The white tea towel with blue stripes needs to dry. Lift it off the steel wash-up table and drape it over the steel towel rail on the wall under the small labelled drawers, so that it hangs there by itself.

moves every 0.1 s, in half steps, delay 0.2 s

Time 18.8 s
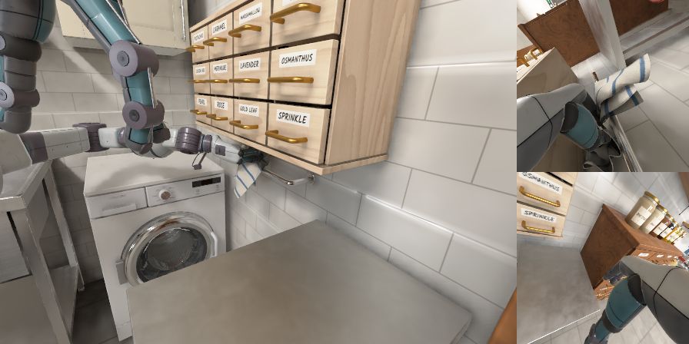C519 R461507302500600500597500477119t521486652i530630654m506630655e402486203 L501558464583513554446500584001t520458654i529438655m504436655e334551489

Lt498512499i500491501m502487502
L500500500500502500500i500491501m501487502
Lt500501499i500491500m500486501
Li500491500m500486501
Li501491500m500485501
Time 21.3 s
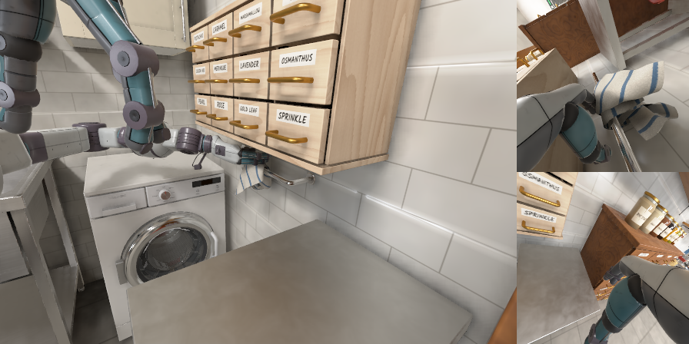C519 R462507302500600500597500477119t521486652i530630654m506630655e402486203 L501558464584513553447500584076t515482652i530395655m506376654e334550489

L495484495507500492500t507514501i500491500m500511500
L488480492508500488500t505515501i500490500m500504500
L477480487508500488500t501513500i500490500m500493500
L455484471505500493500t500512500i500490500m500490500
L436492459t500511499m500490500
L428496451t500509498i500493499m500490499e444516490
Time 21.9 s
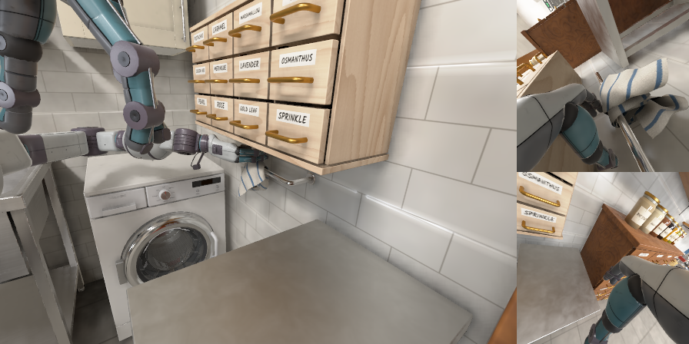C519 R462507302499600500597500477119t521486652i530630654m506630655e402486203 L497553462584503554446500584100t521502654i530381655m506382655e328557488

L426498451i500493499m500493500e442512488
L426500453e440510487
L430502454e446510485
L442500460
L455500471498500502500
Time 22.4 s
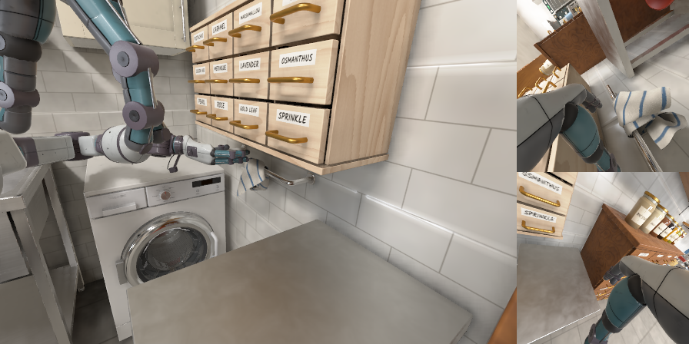C519 R462507302499600500597500477119t521486652i530630654m506630655e402486203 L477552449584502554446500584119t521513652i530370653m506370655e312561485

L476500485
hold
hold
hold
hold
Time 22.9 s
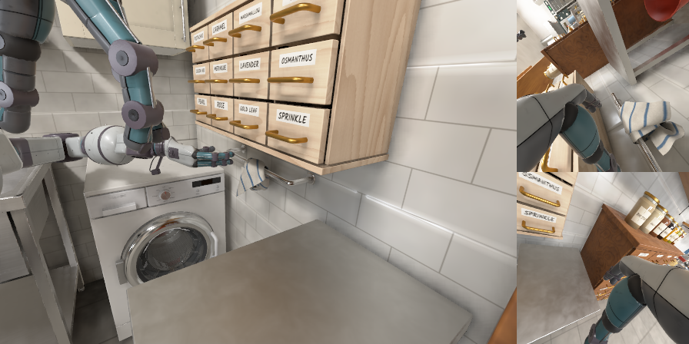C519 R461507302500600500597500477119t521486652i530630654m506630655e402486203 L469552444584504554446500584119t521513652i530370653m506370655e307561483

hold
hold
hold
hold
hold
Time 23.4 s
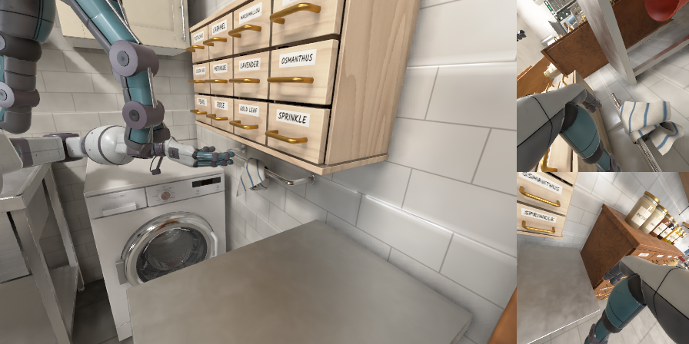C519 R462507302500600500597500477119t521486652i530630654m506630655e402486203 L469553444584504554446500584119t521513652i530370653m506370655e307561483

hold
hold
hold
hold
hold
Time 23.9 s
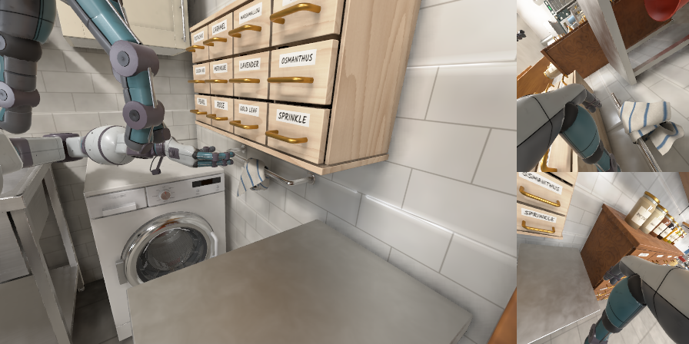C519 R462507302500600500597500477119t521486652i530630654m506630655e402486203 L469553444584504554446500584119t521513652i530370653m506370655e307561483

hold
hold
hold
hold
hold
